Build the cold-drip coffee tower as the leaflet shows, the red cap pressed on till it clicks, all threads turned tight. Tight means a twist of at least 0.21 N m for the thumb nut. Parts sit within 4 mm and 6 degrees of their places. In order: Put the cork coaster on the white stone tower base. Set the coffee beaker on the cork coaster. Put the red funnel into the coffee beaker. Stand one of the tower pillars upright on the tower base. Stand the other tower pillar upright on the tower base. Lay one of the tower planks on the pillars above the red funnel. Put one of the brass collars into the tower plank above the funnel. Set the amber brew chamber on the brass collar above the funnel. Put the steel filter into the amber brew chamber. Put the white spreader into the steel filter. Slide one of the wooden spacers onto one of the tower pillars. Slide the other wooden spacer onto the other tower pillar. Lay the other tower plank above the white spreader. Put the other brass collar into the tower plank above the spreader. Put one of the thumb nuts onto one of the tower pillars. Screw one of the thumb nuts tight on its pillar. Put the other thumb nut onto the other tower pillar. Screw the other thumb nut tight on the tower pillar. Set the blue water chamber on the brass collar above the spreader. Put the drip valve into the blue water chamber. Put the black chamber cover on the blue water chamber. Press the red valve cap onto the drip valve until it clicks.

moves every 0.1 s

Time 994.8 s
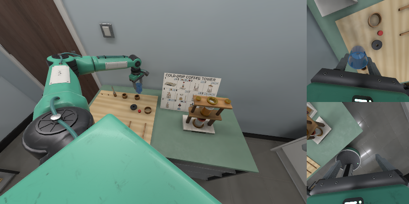C549 R628585266500600499578500438110e649540175 L472640413500600501439500421057e400563355 E538549

L541471476e514495509
L541472475e518495511
L541473475
L542473475
L542473476
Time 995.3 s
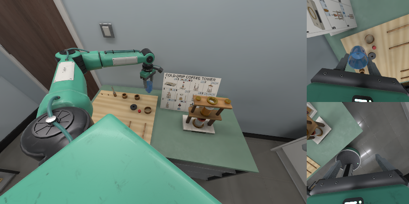C549 R628585266500600499578500438110e649540175 L494626400500600501439500421057e408561360 E538549

L542473476
L541473475e529492513
L541473475
L541473476
L541473476
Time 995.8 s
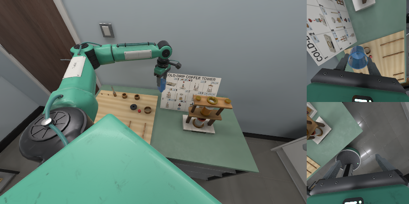C549 R628584266500600500578500438110e649540175 L517611387500600501439500421057e423557366 E538549

L541473476
L541473476e540490509
L541473475e540486507
L541473476
L541474476
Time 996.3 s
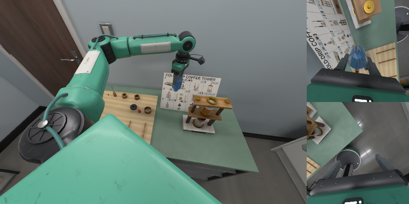C549 R628585266500600500578500438110e648540175 L539597375500600501439500421057e443551370 E538549

L541472476
L540474476
L541475476e545487497
L542479476e547486494
L544487474e548491492
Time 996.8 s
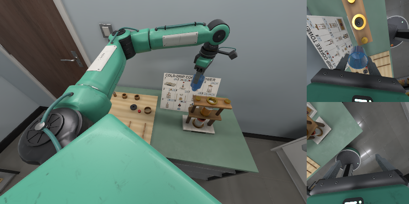C549 R628585266500600500578500438110e648540175 L562586362500600501439500421057e467544369 E538549

L545497474e548498490
L545505474e547501488
L541511476e543505487
L531510482e535503488
L520507488
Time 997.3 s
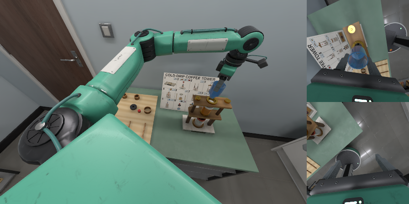C549 R628585266499600500578500438110e648540175 L583589350499600501439500421057e489544364 E538549

L508503494
L501500498
hold
hold
hold
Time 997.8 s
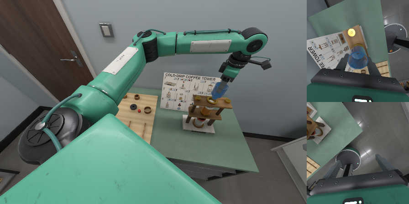C549 R628584266500600500578500438110e648540175 L585589349500600501439500421057e492544362 E538549

hold
L497499500
L496499500
hold
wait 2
L498500500
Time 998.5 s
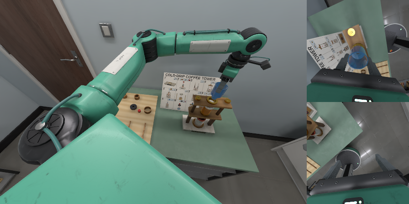C549 R628584266500600500578500438110e648540175 L584589349500600501439500421057e491544363 E538549

L497502500500501500500
L497504500
L497505499
L498505499
L498505500
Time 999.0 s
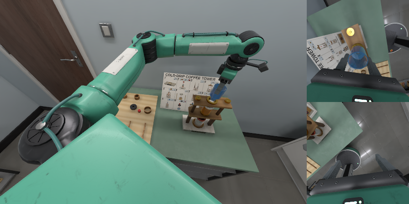C549 R628584266500600500578500438110e648540175 L584592349500600501438500421057e491546363 E538549

L498504500
L498505500
L498505500
L498505500
L498504500
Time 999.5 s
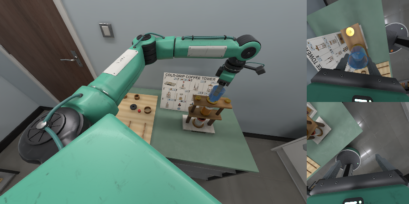C549 R628584266500600500578500438110e648540175 L584595349500600501438500421057e491547363 E538549

L498504499
L499504499
L499505500
L498505500
L498505500
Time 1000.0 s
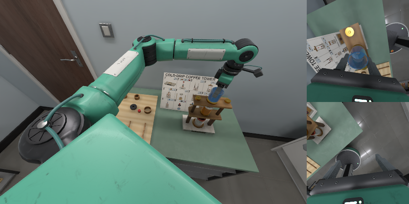C549 R628584266500600500578500438110e648540175 L584598349500600501438500421057e491549363 E538549

L498505500
L498505500
L498504499
L499502499
hold
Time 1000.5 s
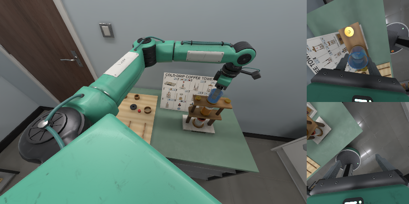C549 R628584266500600500578500438110e648540176 L584600349500600501438501421057e491550364 E538549

L499502500
L499499500
hold
hold
hold
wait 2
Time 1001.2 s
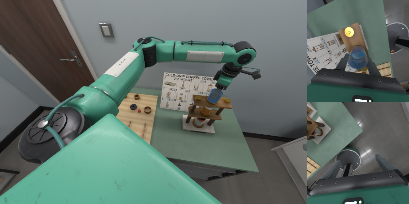C549 R628584266500600500578500438110e648540175 L584600349500600501438500421057e491550363 E538549

L498499500499500500514
L498498500
L498489500
L498479500
L496475500
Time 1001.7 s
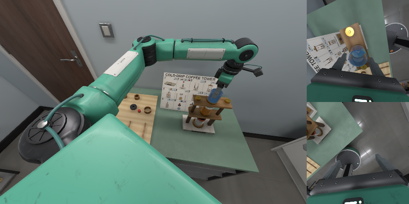C549 R628584266500600500578500438110e648540175 L584596349500600500438500421071e491549363 E538549

L492478502500500500492
L482488507
L471497512500500500487
L461501516e466501511
L454502518500500500491e457502512
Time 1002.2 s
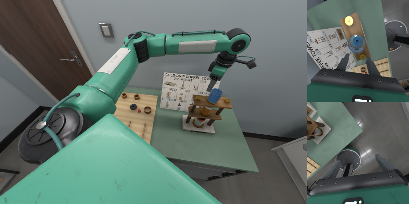C549 R628584266499600500578500438110e648540176 L573591354500600500438500421054e479546367 E538549

L452507519e456506510
L451513519500500500492e454508508
L451515520
L451514520
L450516520
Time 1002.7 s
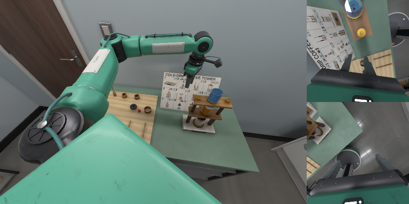C549 R628584266499600500578500438110e648540175 L547597365500600500438500421037e453550371 E538549

L451515519
L451515519e454506495
Re501499501 L451515520
L452514520
L452514519
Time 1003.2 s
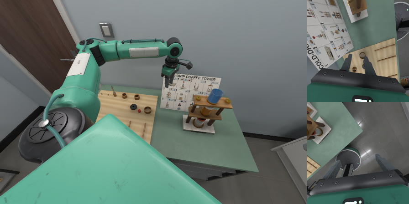C549 R628584266500600500578500438110e648540175 L524605375500600500438500421037e427554368 E538549

L451516519
L452514520
L452515520
L452515519
L453515519
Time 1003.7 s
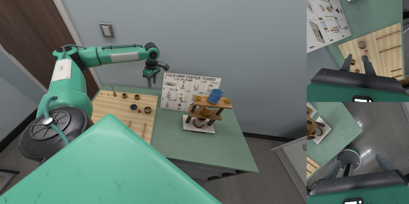C549 R628584266500600500578500438110e649541175 L496615387500600500438500421037e406558359 E538549

L452514520
L452515520
L452515520
L452515520
L452514519
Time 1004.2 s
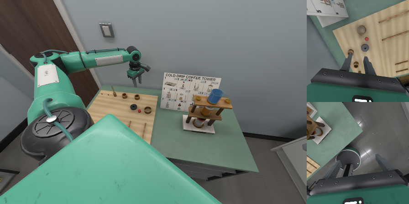C549 R628584266500600500578500438110e649541176 L470624399500600499438499421037e390559349 E538549

L453514519
L453514519
L452515520
L453515520
L453514520
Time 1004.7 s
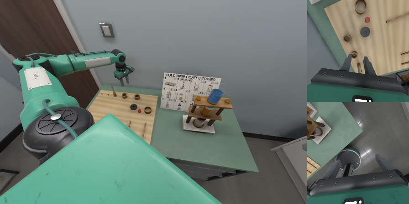C549 R628584266500600500578500438110e649541176 L444632410500600499438499422037e382558341 E538549

L453514519
L452514519501499500500
L452514520
L454514520
L456513518
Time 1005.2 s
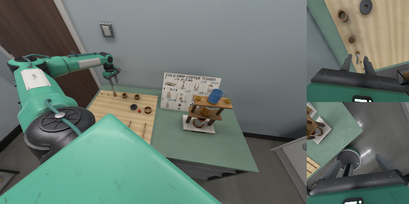C549 R629584266500600500578500438110e649541176 L419641421500600499439500421037e380559339 E538549

L465510514
L477506509
L489502504
hold
L500498499
hold
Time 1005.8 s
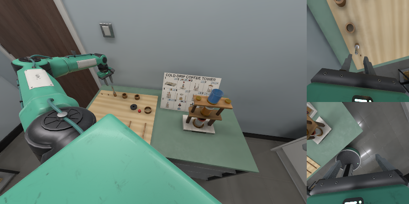C549 R629584266500600499578500438110e649541176 L408644425500600499439500421037e381560340 E538549

hold
hold
L501498498
L502497498
hold
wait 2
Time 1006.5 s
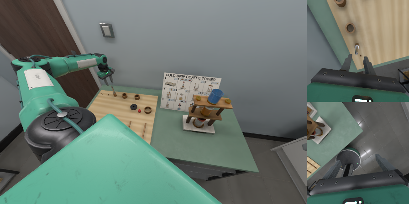C549 R629584266500600499578500438110e649541176 L408644425500600500439500421037e381559340 E538549

L502506499
L503513500
L503519500
L501522500
L500520499
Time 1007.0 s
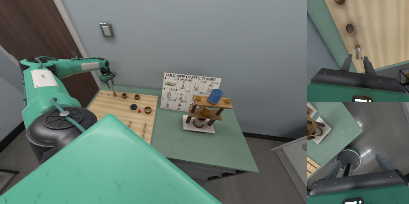C549 R629584266500600499578500438110e649541176 L409653426500600499439500421037e383562342 E538549

L500515499
L500507499
L500501498
hold
hold
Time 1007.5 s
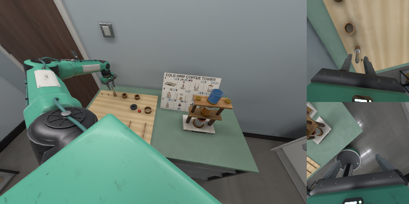C549 R628584266500600500578500438110e649541176 L409656426500600499439500421037e385563343 E538549

L500498499501500500470
hold
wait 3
L500499499500500500496
hold
hold
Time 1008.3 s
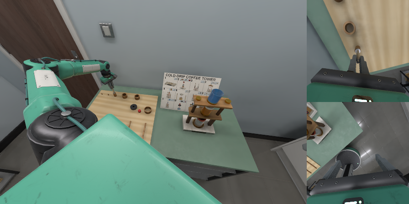C549 R629584266500600500578500438110e649541176 L409656426500600500439500421011e384563343 E538549

L500488499
L500477498
L501465497
L505458496
L515458492
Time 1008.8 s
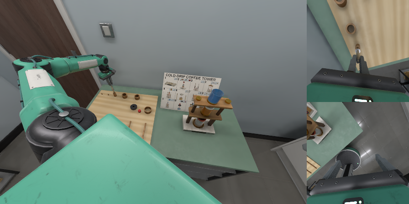C549 R629584266500600499578500438110e649541176 L410644425500600500439500421011e381559340 E538549

L527462488
L537469483
L543476480
L545479479
L546479479
